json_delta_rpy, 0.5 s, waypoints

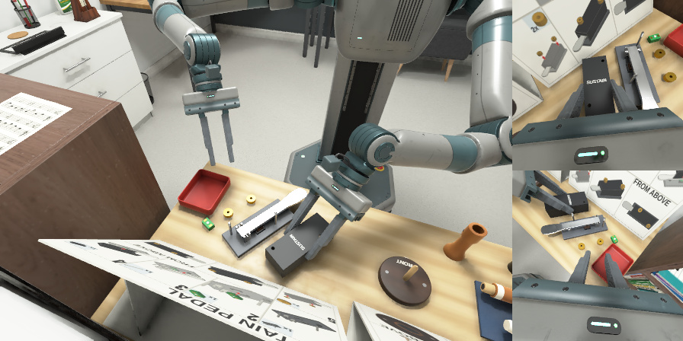R 589 -365 113, 54 27 -80, 45 -89 0, 35. L 725 -142 31, 50 -40 -76, -63 -78 0, 59. Base. Camera 1035 -145 590, -65 -19 -73, -25 97 -3

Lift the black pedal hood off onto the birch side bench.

{"right": {"position": {"x": 0.1, "y": 0.0, "z": 0.0}, "rotation": {"roll": 0.0, "pitch": -0.1, "yaw": 0.0}}, "left": {"position": {"x": 0.0, "y": 0.0, "z": -3.3}, "rotation": {"roll": 0.1, "pitch": 0.1, "yaw": 0.0}, "grip": 0.63}, "base": {"forward": 0.1, "left": 0.0, "turn_left": 0.0}}
